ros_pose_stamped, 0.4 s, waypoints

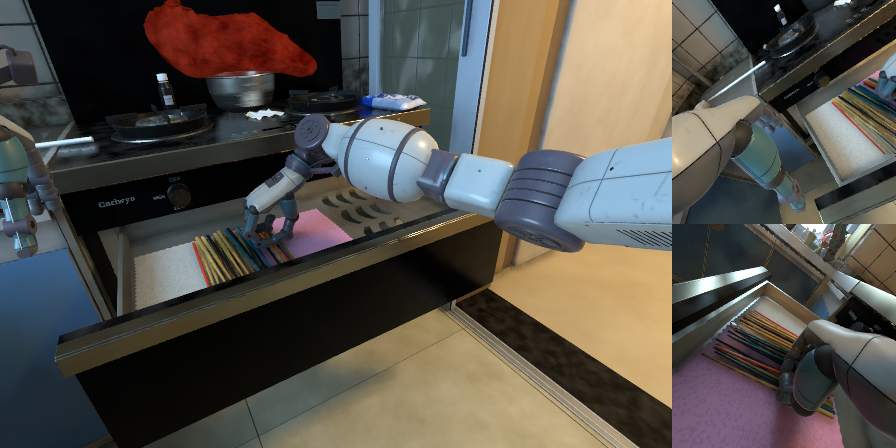R 920 -79 11, 1 13 -99, 4 99 13, 0, tips 24 46 133, 28 68 136, 8 54 89. L 825 252 209, 0 0 -100, -100 0 0, 119, tips 21 13 152, 30 -130 154, 6 -130 154. Camera 268 90 403, 79 -40 -47, -48 -88 -5
right_pose: {position: {x: 0.9202, y: -0.0791, z: 0.0107}, orientation: {x: 0.020, y: 0.998, z: 0.064, w: 0.002}}
right_gripper: {position: 0.0000}
right_thumb: {thumb_x: 0.0242, thumb_y: 0.0461, thumb_z: 0.1327}
right_index: {index_x: 0.0279, index_y: 0.0676, index_z: 0.1356}
right_middle: {middle_x: 0.0085, middle_y: 0.0544, middle_z: 0.0887}
left_pose: {position: {x: 0.8252, y: 0.2518, z: 0.2091}, orientation: {x: 0.707, y: -0.707, z: 0.000, w: 0.000}}
left_gripper: {position: 0.1190}
left_thumb: {thumb_x: 0.0213, thumb_y: 0.0135, thumb_z: 0.1519}
left_index: {index_x: 0.0300, index_y: -0.1296, index_z: 0.1536}
left_middle: {middle_x: 0.0058, middle_y: -0.1301, middle_z: 0.1545}

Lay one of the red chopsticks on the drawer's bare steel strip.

right_pose: {position: {x: 0.9199, y: -0.0792, z: 0.0323}, orientation: {x: 0.018, y: 0.998, z: 0.065, w: 0.001}}
right_gripper: {position: 0.0001}
right_thumb: {thumb_x: 0.0253, thumb_y: 0.0523, thumb_z: 0.1308}
right_index: {index_x: 0.0289, index_y: 0.0626, index_z: 0.1326}
right_middle: {middle_x: 0.0085, middle_y: 0.0545, middle_z: 0.0832}
left_pose: {position: {x: 0.8251, y: 0.2523, z: 0.2091}, orientation: {x: 0.707, y: -0.707, z: 0.000, w: 0.000}}
